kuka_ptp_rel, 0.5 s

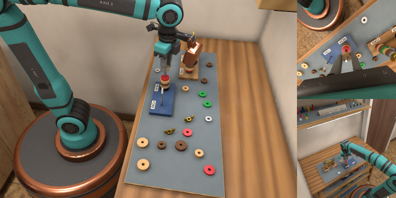R joints -5 -17 118 0 79 31, 475 40 139, 0 0 -100, 42 91 0, 27. Camera 496 -712 712, -8 70 -71, 99 12 0

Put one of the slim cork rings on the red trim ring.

PTP_REL {A1 0.04, A2 0.31, A3 1.74, A4 0.02, A5 -1.95, A6 -0.05}
GRIP(40.7)
